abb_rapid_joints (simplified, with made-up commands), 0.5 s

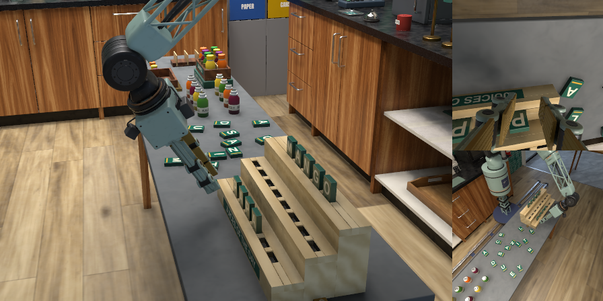R joints 13 66 68 -17 74 6, 821 -276 93, -49 -17 -85, -11 -96 25, 40. Torso joints 226. Camera 1034 858 642, -20 -90 -39, -97 23 -2
MoveAbsJ [12.9,66.3,67.6,-16.6,74.4,5.8], v10, fine, tool0;
g_MoveTo 39.8;
Set_torso [226.1];

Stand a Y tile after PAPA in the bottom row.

MoveAbsJ [19.2,60.0,80.7,-27.1,49.0,14.7], v300, fine, tool0;
